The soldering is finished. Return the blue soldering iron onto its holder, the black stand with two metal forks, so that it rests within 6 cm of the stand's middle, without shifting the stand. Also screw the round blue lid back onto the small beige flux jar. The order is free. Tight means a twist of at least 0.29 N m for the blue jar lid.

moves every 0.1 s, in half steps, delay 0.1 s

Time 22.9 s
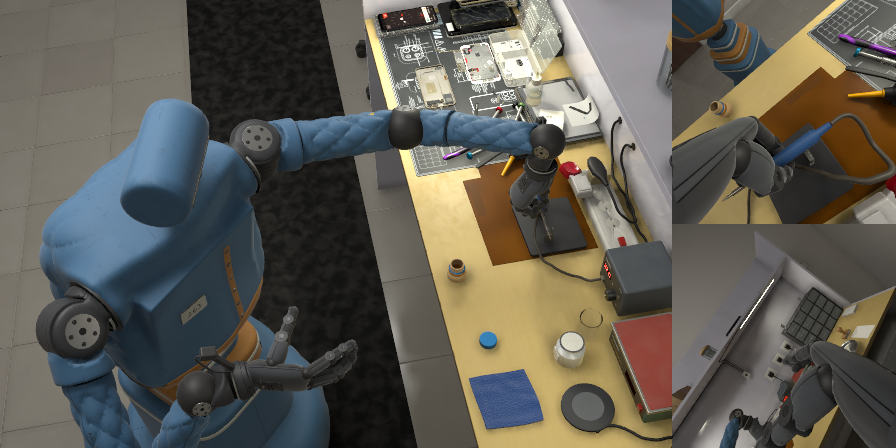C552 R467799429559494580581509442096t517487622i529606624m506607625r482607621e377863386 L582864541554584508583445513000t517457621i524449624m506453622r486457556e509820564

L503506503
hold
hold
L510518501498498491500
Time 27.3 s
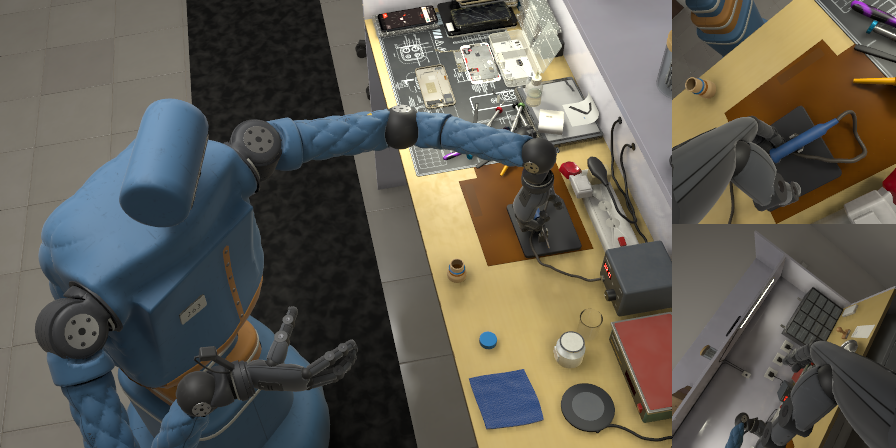C552 R467799429559494581581509442096t517487622i529606624m506607625r482607621e377863386 L585871541565575514573434519040t517480624i526424624m506424625r487460567e507824568

L490508499i501493501m500486501
L486502498
L480494497i500496500m500490501
L477482494i500499500m500494501
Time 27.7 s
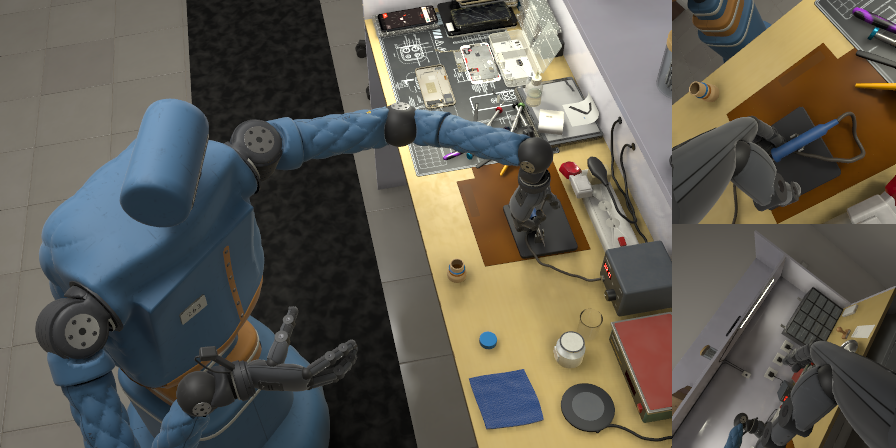C552 R467799429559494581581509442096t517487622i529606624m506607625r482607621e377863386 L582870541564575515573434519045t517480624i527419626m506417626r487460567e507824570

L471468492i500503500m500500501
L468458487i500505500m500509500
L469454485i499507499m500513499
L474454482i499506499m500512498
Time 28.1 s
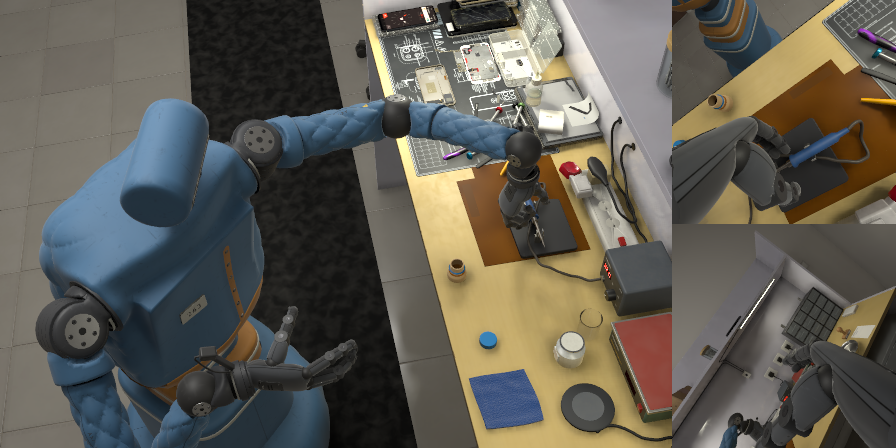C552 R467799429559494581581509442096t517487622i529606624m506607625r482607621e377863386 L575860538564575515573434518042t517480624i526422625m506420626r487460567e505821575

L478460481
L482468482i500502500
L491484489
L499496498
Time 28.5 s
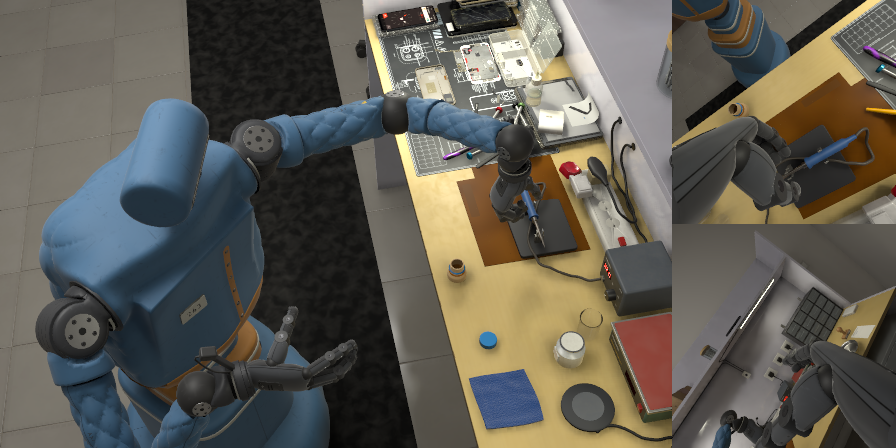C552 R467799429559494581581509442096t517487622i529606624m506607625r482607621e377863386 L571852534564575515573434518037t517480624i526427625m506427625r487460567e505820575

hold
hold
L493524504500502500500t500498500i500504500m500503500
L485544508500506500500t500492500i499509500m500508500
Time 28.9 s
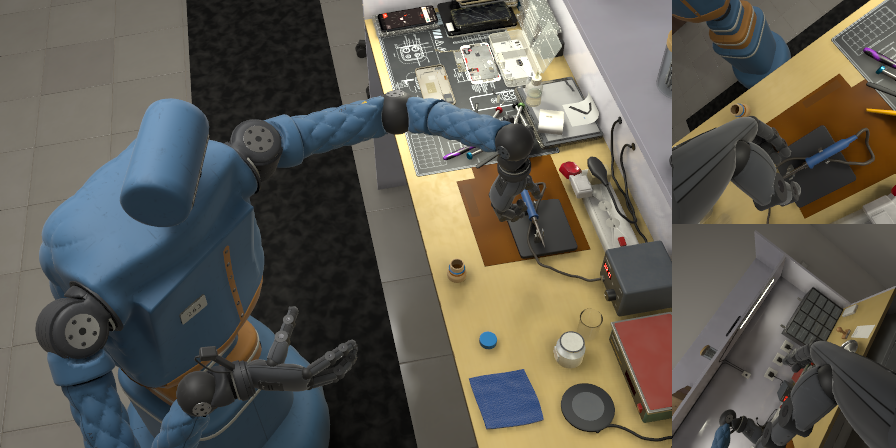C552 R467799429559494581581509442096t517487622i529606624m506607625r482607621e377863386 L570854534564575514573434518036t517480624i526427625m506427625r487460567e505820576

L480558513500508500500t500497500i500503500m500503500
L476564512500508500500t501489498i500505499m500505499r500500499
L476568512502508501500t500499500i500503500m500502500r500500501
L480566511501508502500t500497500i500505500m500505500r500500501
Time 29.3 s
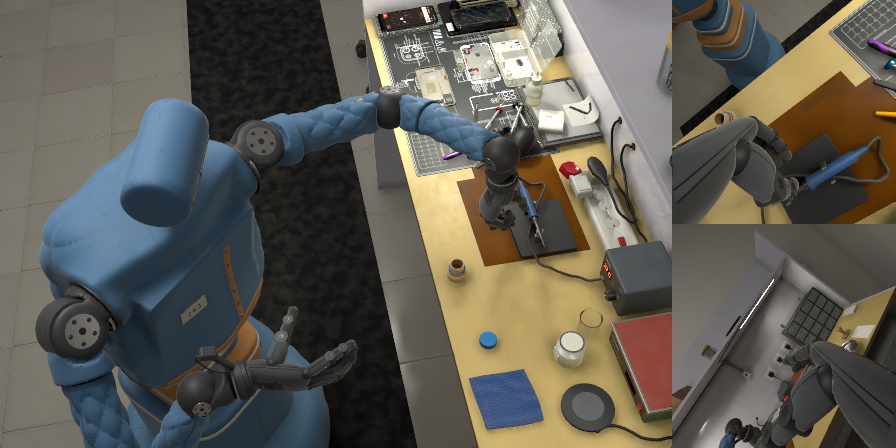C552 R467799429559494581581509442096t517487622i529606624m506607625r482607621e377863386 L565866537565575511574434513021t518471623i525434624m506433624r487460566e501822583

L492560508499506502500t499499501r500500501
L501550504t499497500m500504500
L510532503t500495499i500504499m500502499r500500499
L514514502t502482494i499510497m500509496r500500497
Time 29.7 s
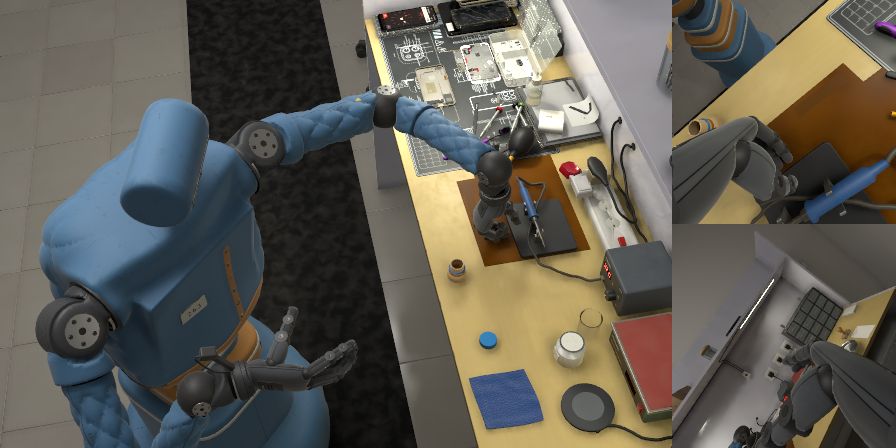C552 R467799429559494581581509442096t517487622i529606624m506607625r482607621e377863386 L564876538565575509574434511015t517469623i525438625m506439624r487460567e499825584

L518506503t500497499i500502499m500501500r500500499
L520504503t501490497i500504499m500504499r500500498
L520502503t499509504i501494502m500496503r500500502
L518504503t499507503m500496502
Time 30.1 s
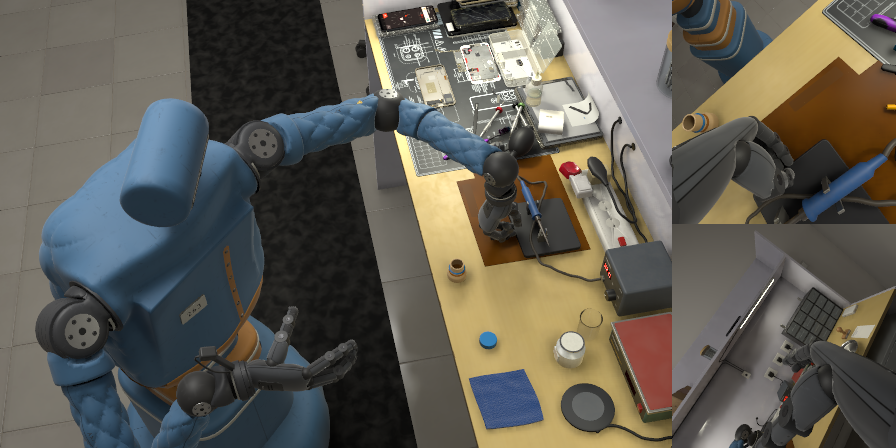C552 R467799429559494580581509442096t517487622i529606624m506607625r482607621e377863386 L567876538565575509575434511002t518460621i524443623m506441623r487460565e500825583

L516504502m500495502
L516504502i500497500
L514506502t500501500i500498500
L510506503i500499500
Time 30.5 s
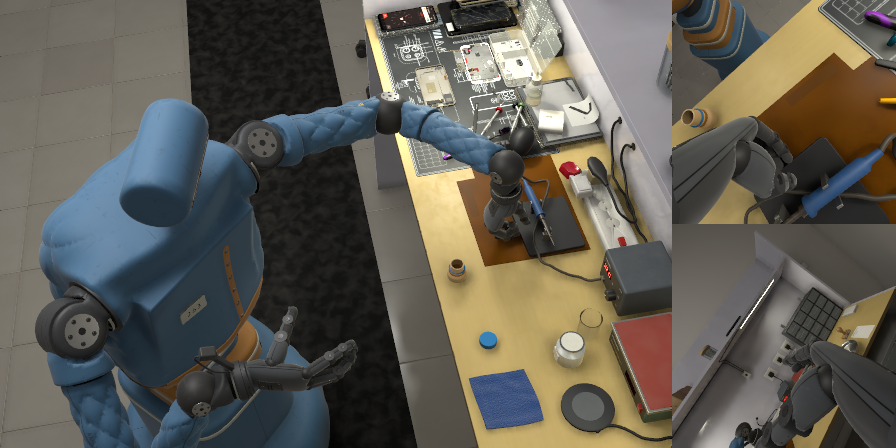C552 R467799429559494580581509442096t517487622i529606624m506607625r482607621e377863386 L570876538565576509575435511015t516468624i525437625m506437625r487460567e501826581

hold
hold
L494488500t500503500i500498500m500497500
L482464497t500505500i500495500m500494500
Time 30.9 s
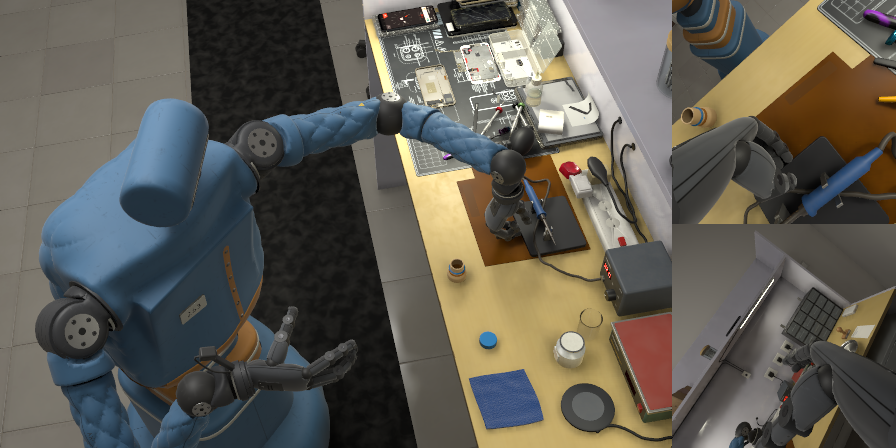C552 R467799429559494580581509442096t517487622i529606624m506607625r482607621e377863386 L570875538565576509575434511016t517469624i525436625m506436625r487460567e501825581

L475438487i500496500m500496500
L473422478i500498500m500499500e506472502
L477422477
L483432479i500501500
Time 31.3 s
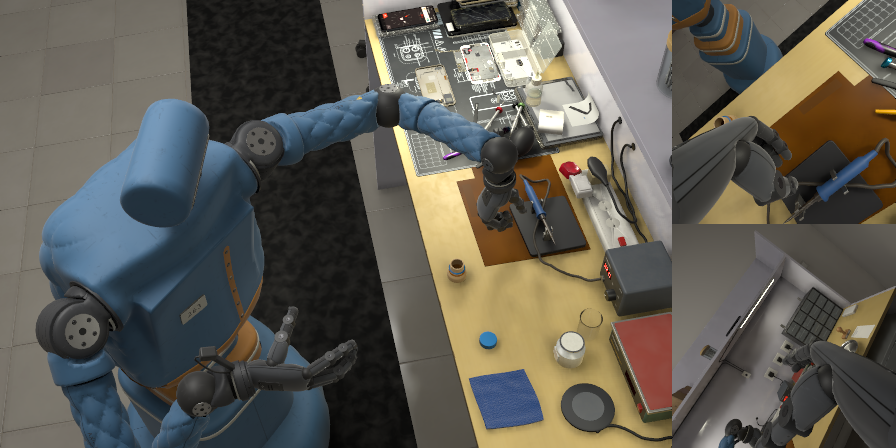C552 R467799428559494580581509442096t517487622i529606624m506607625r482607621e377863386 L564858534565575509574434511024t516473624i525432625m506432625r487460567e502820582

L492462485
L499490496
hold
hold
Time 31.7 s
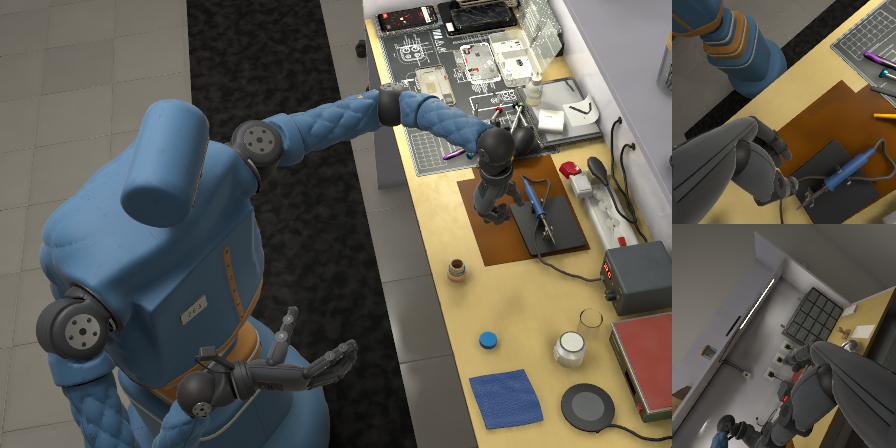C552 R467799429559494581581509442096t517487622i529606624m506607625r482607621e377863386 L562853533565575509574434511023t516473624i525433625m506433625r487460567e503819581

hold
R501500502502498501500
R502498509506496500500
R502492515513492499500e501500502
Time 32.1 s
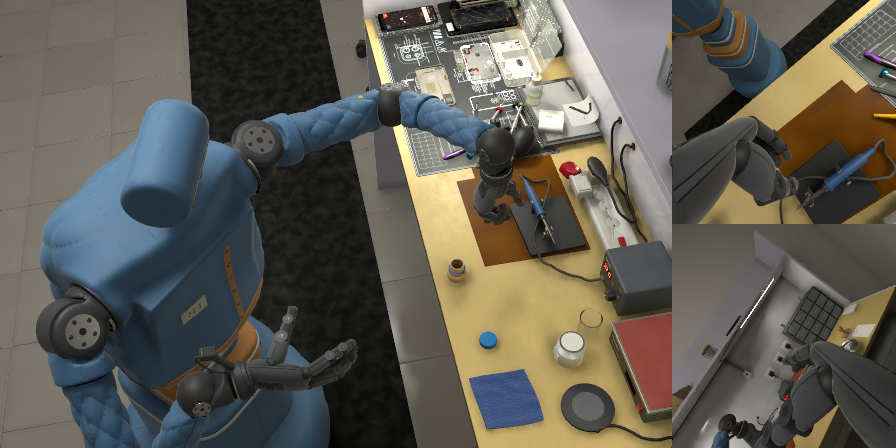C552 R467799429558492581582511443096t517487622i529606624m506607625r482607621e377864386 L562853533565575509574434511023t516473624i525433625m506433625r487460567e503819581

R500486523521488500500e502498501
R496480528527484499500e504498499
R495476534534478499500e508500502
R493470540541474501500e510498503
